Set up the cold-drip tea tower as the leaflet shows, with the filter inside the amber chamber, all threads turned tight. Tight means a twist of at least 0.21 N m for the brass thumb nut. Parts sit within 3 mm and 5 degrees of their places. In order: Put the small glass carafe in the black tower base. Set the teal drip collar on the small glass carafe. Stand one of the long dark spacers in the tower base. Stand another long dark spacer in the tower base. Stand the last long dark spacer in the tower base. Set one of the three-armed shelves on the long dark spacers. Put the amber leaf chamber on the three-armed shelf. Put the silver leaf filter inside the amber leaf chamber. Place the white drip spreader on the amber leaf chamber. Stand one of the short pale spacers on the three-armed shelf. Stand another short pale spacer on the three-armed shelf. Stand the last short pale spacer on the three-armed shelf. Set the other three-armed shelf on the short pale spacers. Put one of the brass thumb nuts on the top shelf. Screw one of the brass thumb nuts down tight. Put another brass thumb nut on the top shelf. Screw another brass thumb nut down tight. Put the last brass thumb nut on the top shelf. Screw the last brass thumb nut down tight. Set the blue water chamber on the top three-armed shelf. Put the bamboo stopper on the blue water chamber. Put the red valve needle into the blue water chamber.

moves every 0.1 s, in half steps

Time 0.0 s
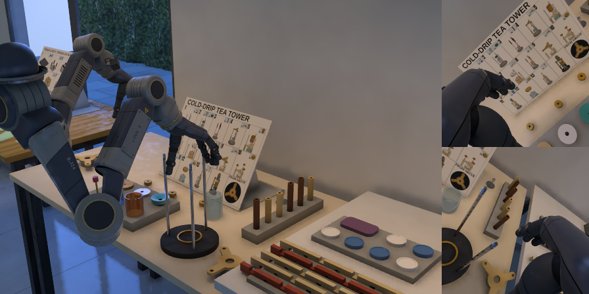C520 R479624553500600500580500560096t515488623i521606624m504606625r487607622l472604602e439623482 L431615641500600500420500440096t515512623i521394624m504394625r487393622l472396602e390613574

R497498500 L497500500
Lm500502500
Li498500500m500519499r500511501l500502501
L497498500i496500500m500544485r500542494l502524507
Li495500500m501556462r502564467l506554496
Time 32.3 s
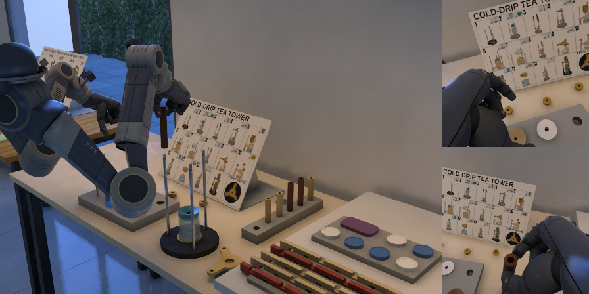C520 R462600583469586540579500561005t517531624i517557625m506545563r489543556l478542551e453616497 L417631646533591474438500422045t515494624i515413626m506457574r490460566l479461560e381623574

hold
R498500499
hold
hold
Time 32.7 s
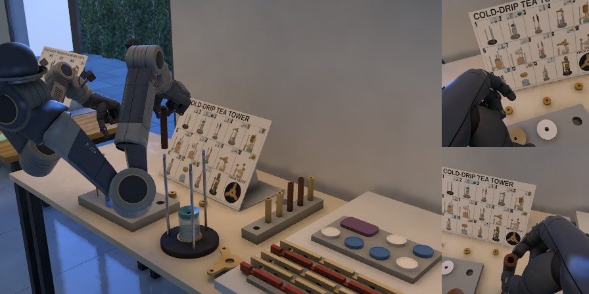C520 R462600583469586540579500561005t517531624i517557625m506545563r489543556l478542551e453616496 L417631646533591474438500422045t515494624i515413626m506457574r490460566l479461560e381623574

hold
R496500499498500499500
R493502495
R492504494500500497500
R493504493
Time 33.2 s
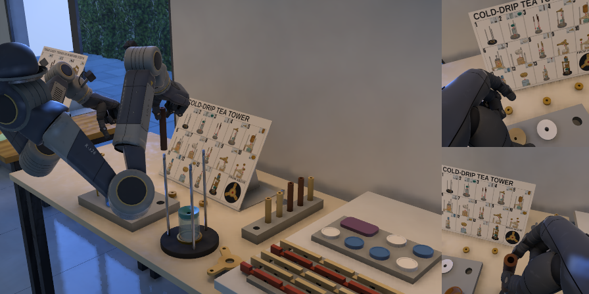C520 R462601582470587539579499561005t517531624i517557625m506545563r489543556l478542551e452616496 L417631646533591474438500422045t515494624i515413626m506457574r490460566l479461560e381623574

R495504494500500497500
R495506497
R494508498
R496508499
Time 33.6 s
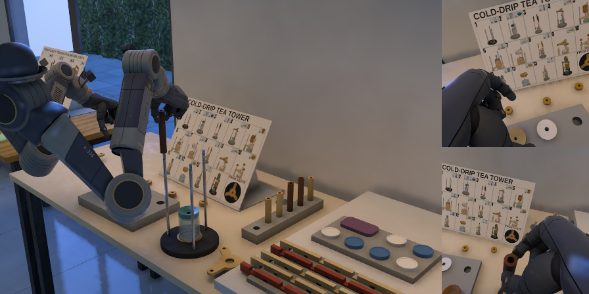C520 R461602581471587539579499561005t517531624i517557625m506545563r489543556l478542551e451618495 L417631646533591474438500422045t515494624i515413626m506457574r490460566l479461560e381623574

R497508500
R497510500e493506493
R497510500
R497508500
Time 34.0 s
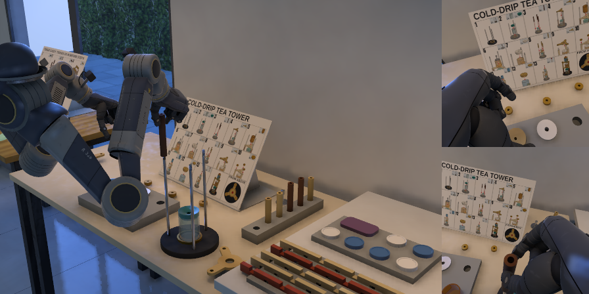C520 R461605581471587539579499561005t517531624i517557625m506545563r489543556l478542551e449619494 L417631646533591474438500422045t515494624i515413626m506457574r490460566l479461560e381623574

R497504500
R497502500
hold
hold
hold
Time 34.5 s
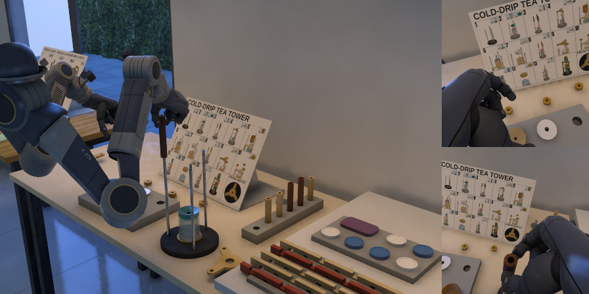C520 R461605581471587539579499561005t517531624i517557625m506545563r489543556l478542551e448620494 L417631646533591474438500422045t515494624i515413626m506457574r490460566l479461560e381623574

R496520499
R496544499
R497562500
R497572500501500498500
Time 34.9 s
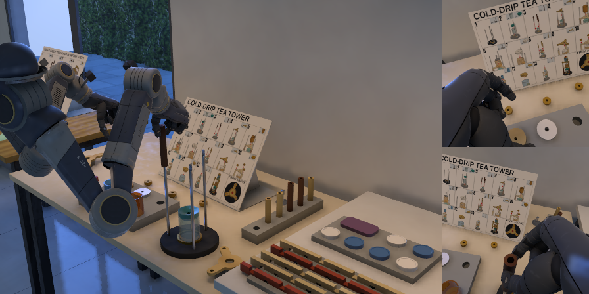C520 R461614581471587539579499561005t517531624i517557625m506545563r489543556l478542551e441627493 L417631646533591474438500422045t515494624i515413626m506457574r490460566l479461560e381623574

R498576499e425550495
R498576499e425544498
R498578499e424542507
R498578499e421540515
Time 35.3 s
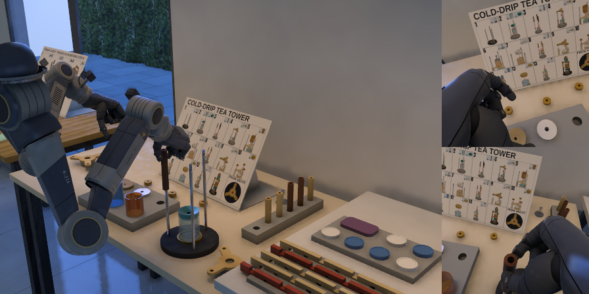C520 R461631581471587540579498561005t517531624i517557625m506545563r489543556l478542551e424638493 L417631646533591474438500422045t515494624i515413626m506457574r490460566l479461560e381623574

R498578499e420534519
R497578498
R497576498t500513497
R498574499
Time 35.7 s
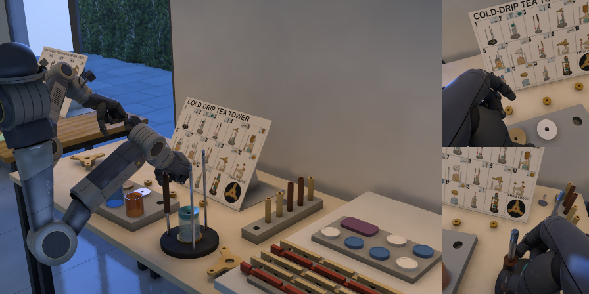C520 R461648581471587540579498561005t517531624i517557625m506545563r489543556l478542551e406645500 L417631646533591474438500422045t515494624i515413626m506457574r490460566l479461560e381623574

R498566499
R497554498
R496542499
R497532500
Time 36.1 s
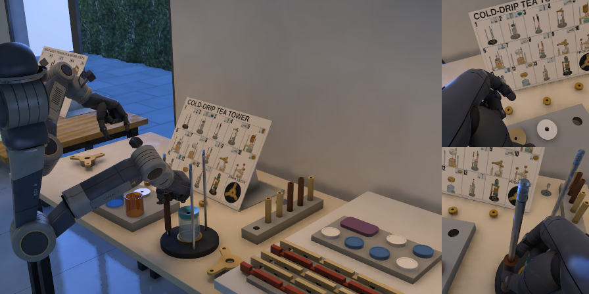C520 R461661581471587540579498561005t516531624i517558625m506545563r489543556l478542551e392647511 L417631646533591474438500422045t515494624i515413626m506457574r490460566l479461560e381623574

R498522499
R497516498
R497508498
hold
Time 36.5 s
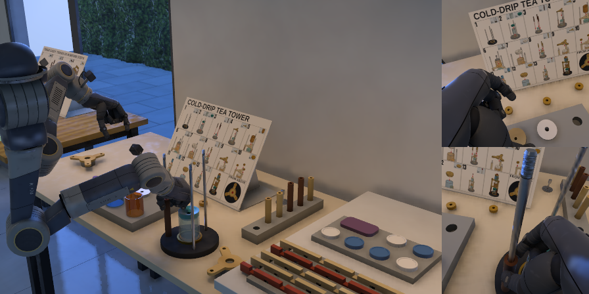C520 R461665581471587540579498561005t516532624i517558625m506545563r489543556l478542551e389647515 L417631646533591474438500422045t515494624i515413626m506457574r490460566l479461560e381623574

hold
Rt501506499i501493498 L483498520
Rt500499500i500499500 L464496543
Rt500498500i500501500 L449498564
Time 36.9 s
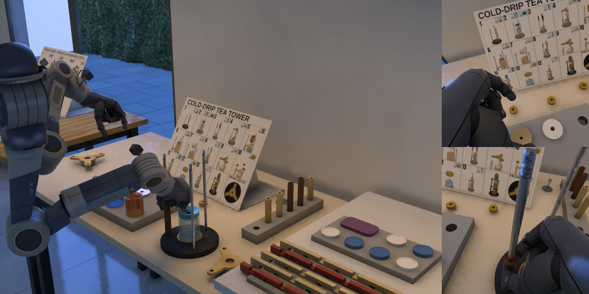C520 R461665581471587540579498561006t517531624i517559626m506545563r489543556l478542551e389647515 L413631651533591474438500422045t515494624i515413626m506457574r490460566l479461560e383624579

R497494500t500497500i500502500 L443498577
R498472499t500496500i500503500 L438500584e530488603
R498444499t499495500i499507499m500500502r500499502l500499501 L435500584e522484607
R498418499t499498500m500497504r501496504l500500503e582490423 L435498584e508486609
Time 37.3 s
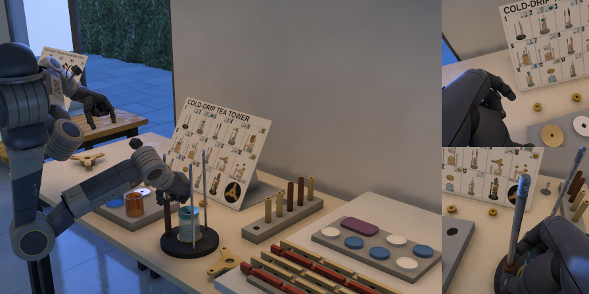C520 R461659581471587539579498561012t516527624i517562626m506545563r490543556l478542551e395647508 L400631668533591474438500422045t515494624i515413626m506457574r490460566l479461560e389622601

R498400499502500501500m500499507r500499505l500499503e601478427 L434498583e497484608
R497390500i499502500m500500506r500499503l501498506e613468438 L435498584e488482602
R497390500m500500506r500500506e616460455 L436500582e480482597
R497390500m500500505l500500503e616452472 L443500573e478484583
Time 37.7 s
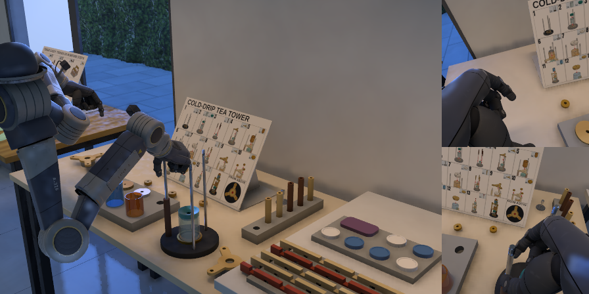C520 R461636581471587540579498561014t515526624i515567625m507543571r490541561l478539557e418640495 L387631687533591473438500422045t515494624i515413626m506457574r490460566l479461560e387618624

R497390500m500500502r500500504l500500502e612444484 L455502556e479486561
R497396500m500501502r500500502e601440493 L474502530
R498412499e580444501
R498448499l501500501e547466504
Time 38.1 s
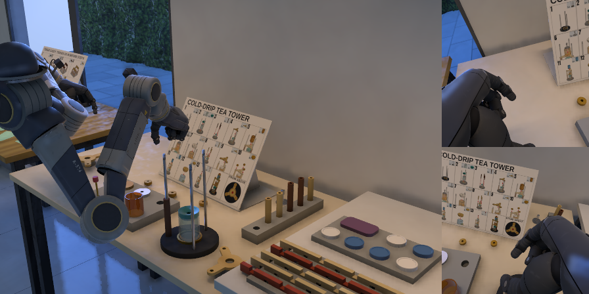C520 R461614581471587540579498561014t515526624i515568625m507544574r490540566l478539559e440628493 L380632695533591473438500422045t515494624i515413626m506457574r490460566l479461560e384616632

Re514490500 L500498497
hold
hold
hold
hold
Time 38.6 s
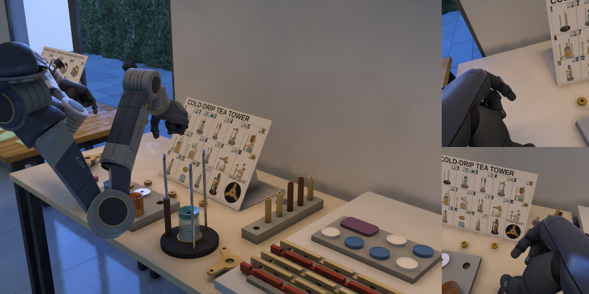C520 R461612582471587540579498561014t515526624i515568625m507544574r490540566l479540559e442626493 L381631695533591474438500422045t515494624i515413626m506457574r490460566l479461560e384616632

R500500497 L501498498
R501500496
hold
hold
hold
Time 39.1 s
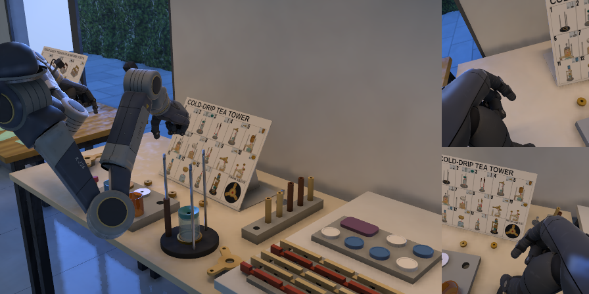C520 R461612581471587540579498561014t515526624i515568625m507544574r490540566l479540559e441626493 L381631695533591474438500422045t515494624i515413626m506457574r490460566l479461560e384616632

B503498497
B511493490
B522486480
B532478469
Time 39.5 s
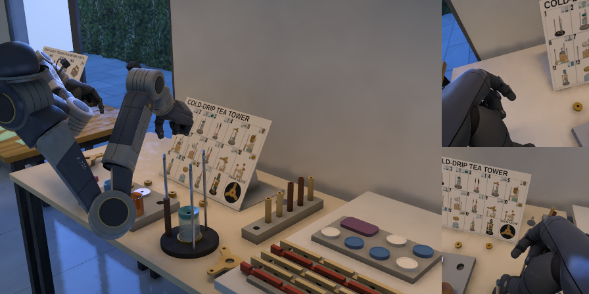C520 R466612578473587541581498559014t515526624i515568625m507544574r490540566l479540559e445626491 L390631694533590473436500423045t515494624i515413626m506457574r490460566l479461560e392616631

B541472461
B546468456
B549466453
B548466453
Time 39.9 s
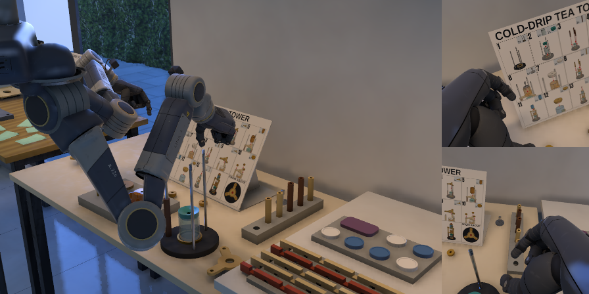C520 R495613562478587544588499548014t515526624i515568625m507544574r490540566l479540559e461626478 L434632687528591469426500433045t515494624i515413626m506457574r490460566l479461560e426616625

B545469456
B539473462
B531479470
B521486480
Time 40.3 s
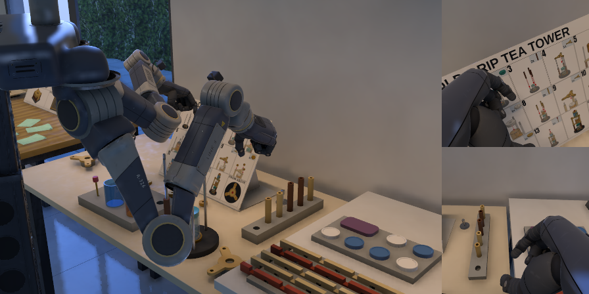C520 R518613545483587546593499537014t515526624i515568625m507544574r490540566l479540559e473626466 L471631676524591466419500442045t515494624i515413626m506457574r490460566l479461560e456616616

B510493490
hold
hold
hold
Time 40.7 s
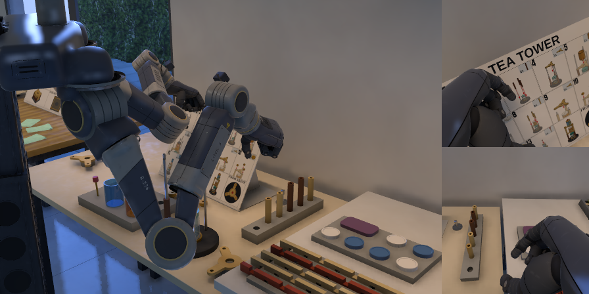C520 R519612542484587547593498536014t515526624i515568625m507544574r490540566l479540559e475626464 L475631674524591465418500443045t515494624i515413626m506457574r490460566l479461560e460616614

hold
hold
hold
hold
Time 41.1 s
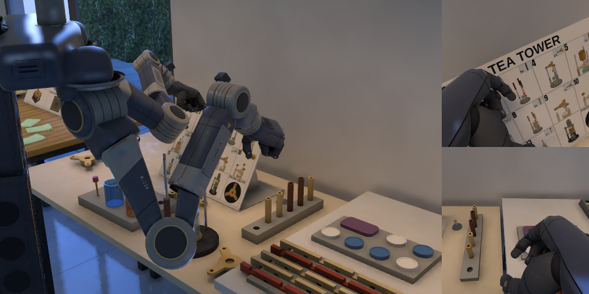C520 R520613542484587547593499536014t515526624i515568625m507544574r490540566l479540559e475626464 L476631674524591465418500443045t515494624i515413626m506457574r490460566l479461560e460616614

hold
R505510523500502500500t500496500i500504500
R518524547500506500500
R526536567500508500500
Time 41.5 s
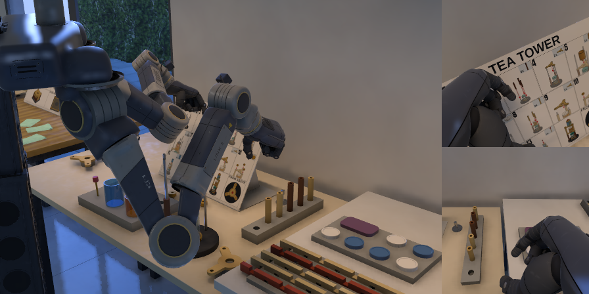C520 R522615547485587547594499534018t515524624i515570625m507544574r490540566l479540559e477627467 L476631674524591465418500443045t515494624i515413626m506457574r490460566l479461560e460616614

R528542579500512500500 L500500500
R529546587500514500500
R531546588500514500500
R531548588500516500500e528498550
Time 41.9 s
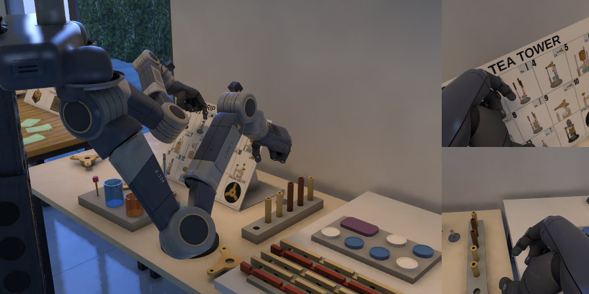C520 R529625566488587547597500525020t515522624i515571625m507544574r490540566l479540559e482628477 L476631674524591465418500443045t515494624i515413626m506457574r490460566l479461560e460616614

R531548588503518500500e527494551
R531546588503516500500
R532546586501516498500
R532546586501516498500
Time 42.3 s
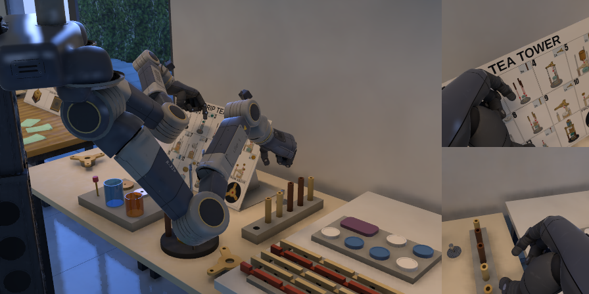C520 R536636585493587549599500514020t515522624i515572625m507544574r490540566l479540559e488626489 L476631674524591465418500443045t515494624i515413626m506457574r490460566l479461560e460616614

R531546588501516498500
R530546585500514500500
R529548577502512501500e518478567
R524546559503510500500
